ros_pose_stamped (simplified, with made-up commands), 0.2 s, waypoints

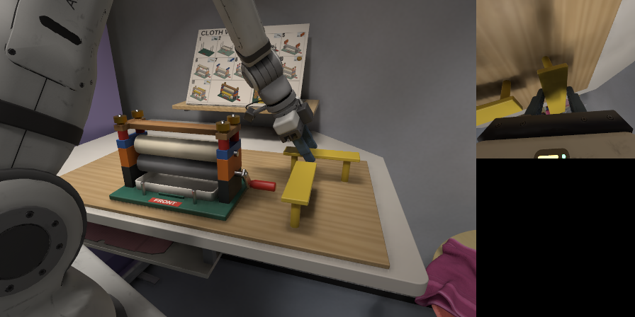R 621 -37 77, 39 -37 -84, 90 32 28, 44. Camera 41 -282 299, 73 58 -36, 62 -79 -2
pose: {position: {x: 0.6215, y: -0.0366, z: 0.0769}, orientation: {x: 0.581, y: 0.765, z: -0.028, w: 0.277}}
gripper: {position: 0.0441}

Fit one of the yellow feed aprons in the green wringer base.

pose: {position: {x: 0.6216, y: -0.0365, z: 0.0816}, orientation: {x: 0.581, y: 0.765, z: -0.028, w: 0.277}}
gripper: {position: 0.0327}
